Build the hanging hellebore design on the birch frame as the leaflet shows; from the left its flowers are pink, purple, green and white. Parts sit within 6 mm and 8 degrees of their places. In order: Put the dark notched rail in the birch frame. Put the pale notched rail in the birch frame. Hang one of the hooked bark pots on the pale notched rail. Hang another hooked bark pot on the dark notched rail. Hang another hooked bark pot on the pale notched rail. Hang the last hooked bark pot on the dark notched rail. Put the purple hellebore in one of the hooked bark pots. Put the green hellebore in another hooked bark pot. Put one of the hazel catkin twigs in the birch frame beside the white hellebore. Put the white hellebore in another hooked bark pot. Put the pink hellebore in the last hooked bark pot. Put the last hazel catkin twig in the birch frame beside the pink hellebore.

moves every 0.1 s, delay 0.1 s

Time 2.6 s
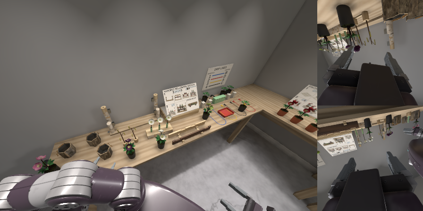C540 R588670288435515574425497434094e633593245 L418673327508528596409464518094e405589270 E525540

hold
R500498500 L500498500
R500492500e500493500 L500492500e500493500
R500485500e500485500 L500485500e500485500
R500478500e500479500 L500478501e500478500
R500473501e499474500 L500473501e501473501
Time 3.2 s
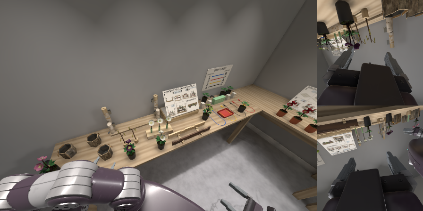C540 R588670288435515574425497434094e633594245 L418673327508528596409464518094e405589270 E525540

R500472501e499472500 L500472500e501472500
R500476500e500476500 L500476500e500476500
R500477500e500478500 L500477500e500478500
R500477500e500477500 L500477500e500477500
R500477501e500477500 L500477500e500477500
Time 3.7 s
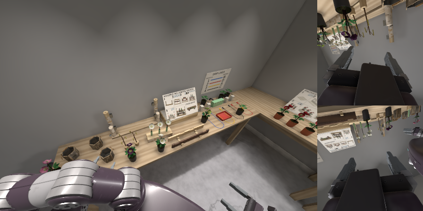C540 R588669288435515574425497434094e633593245 L418671327508528596409464518094e405588270 E525540

R501478500e500478500 L500478501e500478500
R500479500e500479500 L500479501e500480500
R500479500e500479500 L500479501e500480500
R500482501e501483500 L500482500e499483500
R500489501e502489500 L500489500e498489499
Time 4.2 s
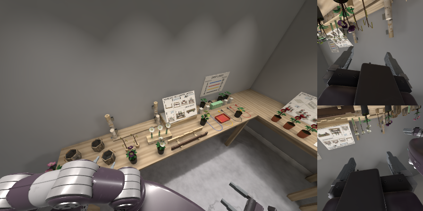C540 R588668288435515574425497434094e633592245 L418671328508528596409464518094e405588270 E525540

hold
R500499500
hold
hold
hold
B501501502
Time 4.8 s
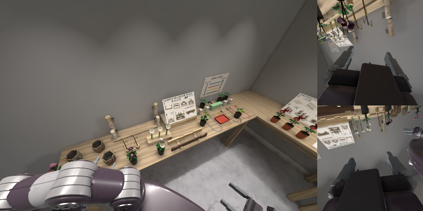C540 R588670288435515574425497434094e633593245 L418673327508528596409464518094e405589270 E525540

B505503508
B511506518
B518511530
B524515541
B530519550
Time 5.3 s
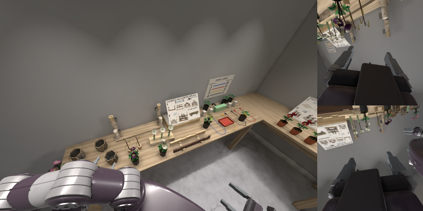C540 R588670289435515574425498434094e633593247 L418672328508528596409464518094e404589272 E525540

B535522560
B540526568
B543528573
B545530578
B546531581
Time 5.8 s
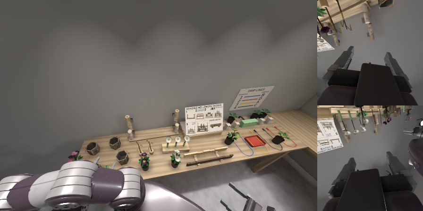C540 R588670288435515574425497434094e633593245 L418673328508528596409464518094e404589271 E525540

L499500501 B548532583
B548532582
B547531580
B544530576
B541528571
